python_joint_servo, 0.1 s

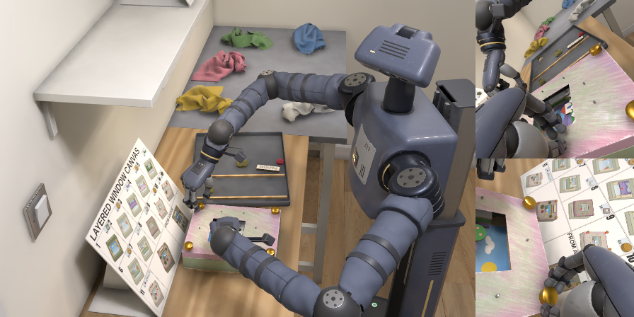R joints 70 48 -79 107 61 -55 25, 545 -132 84, 1 0 -100, 79 61 1, 18, tips 15 29 124, 24 62 126, 7 62 125, -10 42 56, -22 42 51. L joints 67 45 -79 100 115 -51 -57, 469 55 86, -1 -27 -96, 8 96 -27, 3, tips 15 -38 124, 23 -57 126, 6 -56 126, -10 -40 67, -22 -39 60. Torso joints 659. Base. Camera 554 1149 1165, -8 -81 -59, -99 11 -2
right.servo_j([1.224, 0.844, -1.385, 1.873, 1.072, -0.964, 0.431])
right.gripper.move(0.018)
right.move_thumb(0.015, 0.029, 0.124)
right.move_index(0.024, 0.062, 0.126)
right.move_middle(0.007, 0.062, 0.125)
right.move_ring(-0.010, 0.042, 0.056)
right.move_little(-0.022, 0.042, 0.051)
left.servo_j([1.166, 0.784, -1.378, 1.742, 2.004, -0.889, -1.003])
left.gripper.move(0.003)
left.move_thumb(0.015, -0.038, 0.124)
left.move_index(0.023, -0.057, 0.126)
left.move_middle(0.006, -0.056, 0.126)
left.move_ring(-0.010, -0.040, 0.067)
left.move_little(-0.022, -0.039, 0.060)
torso.move(0.659)
base.move(0.000, 0.000, 0.000)

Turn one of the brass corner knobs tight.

right.servo_j([1.219, 0.792, -1.390, 1.935, 0.821, -1.161, 0.910])
right.gripper.move(0.003)
right.move_thumb(0.017, 0.041, 0.121)
right.move_index(0.023, 0.057, 0.124)
right.move_middle(0.006, 0.059, 0.123)
right.move_ring(-0.010, 0.044, 0.055)
right.move_little(-0.021, 0.041, 0.051)
left.servo_j([1.145, 0.779, -1.385, 1.723, 2.004, -0.888, -1.028])
left.gripper.move(0.025)
left.move_thumb(0.013, -0.016, 0.127)
left.move_index(0.023, -0.056, 0.125)
left.move_little(-0.021, -0.040, 0.060)
torso.move(0.657)
